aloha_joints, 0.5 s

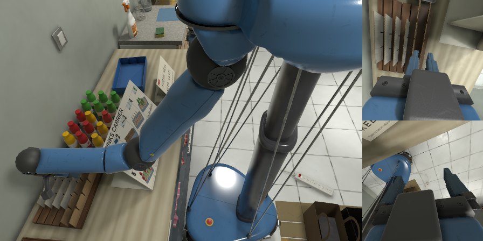R joints 49 4 110 0 -114 -49, 320 -494 1006, 0 0 -100, 0 -100 0, 94. L joints 20 29 69 18 -100 -97, 586 331 988, 6 -30 -95, -98 -19 0, 21. Torso joints 830. Base. Camera 14 588 1761, 24 -60 -76, -95 -30 -7
[0.355, 0.498, 1.212, 0.313, -1.753, -1.688, 0.22, 0.858, 0.071, 1.916, -0.002, -1.987, -0.859, 1.00, 0.830, 0.000, 0.000, 0.000]

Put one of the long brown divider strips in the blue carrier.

[0.341, 0.478, 1.240, 0.313, -1.760, -1.687, 0.22, 0.858, 0.071, 1.916, -0.002, -1.987, -0.859, 1.00, 0.830, 0.000, 0.000, 0.000]
